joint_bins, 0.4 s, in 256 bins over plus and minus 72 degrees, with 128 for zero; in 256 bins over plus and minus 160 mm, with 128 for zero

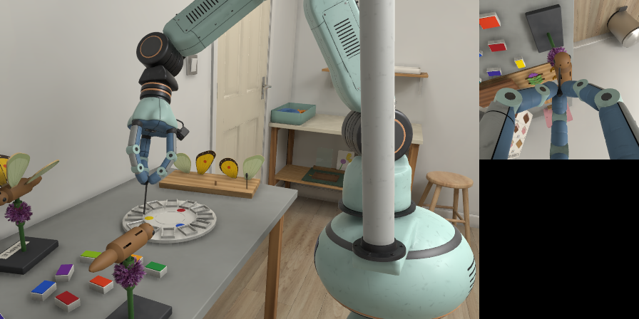R joints -34 15 108 37 54 -137, 297 368 1054, -27 48 -84, -78 41 48, 4, tips 0 -10 146, 10 6 146, -7 4 147. Torso joints 274. Base. Camera -196 882 1299, 48 -83 -29, -86 -51 4

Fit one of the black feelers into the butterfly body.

127 129 128 128 127 128 0 128 128 128 128 128 128 128 128 128 128 128 128 128
